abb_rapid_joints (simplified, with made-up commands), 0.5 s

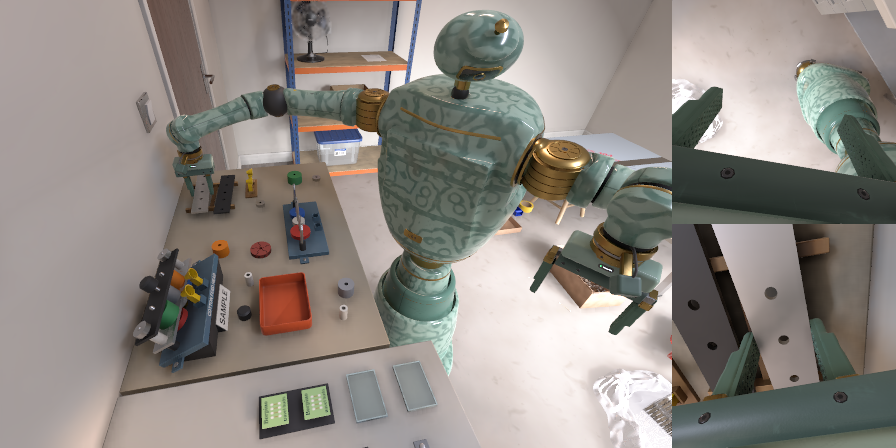R joints 94 71 -96 60 123 -98 -37, 474 -610 933, -1 -1 -100, 84 -55 0, 48. L joints 85 92 -54 134 157 -135 95, 301 380 1087, 0 0 -100, 0 -100 0, 110. Torso joints 314. Base. Camera 824 312 1528, -57 -52 -63, -69 73 2
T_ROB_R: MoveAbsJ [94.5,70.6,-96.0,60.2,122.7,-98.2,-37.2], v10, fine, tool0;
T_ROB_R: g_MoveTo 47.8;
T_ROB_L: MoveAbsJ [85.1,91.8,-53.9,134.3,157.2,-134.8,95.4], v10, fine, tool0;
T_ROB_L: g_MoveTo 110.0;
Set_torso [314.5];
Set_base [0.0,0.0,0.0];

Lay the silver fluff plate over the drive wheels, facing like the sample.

T_ROB_R: MoveAbsJ [96.9,74.5,-95.0,73.2,122.8,-102.3,-47.8], v150, fine, tool0;
T_ROB_R: g_MoveTo 37.7;
T_ROB_L: MoveAbsJ [85.2,91.8,-53.8,134.3,157.4,-134.9,95.4], v10, fine, tool0;
